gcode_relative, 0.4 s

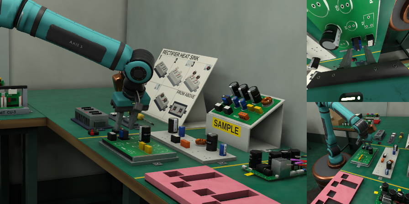R 515 -290 68, 15 40 -91, -94 34 0, 36. Camera -610 -1416 442, 73 66 -18, 67 -74 4

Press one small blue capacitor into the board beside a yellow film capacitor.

G91 G1 X60.5 Y-18.5 Z12.6 A0.0 B0.1 C-8.3 S35.7
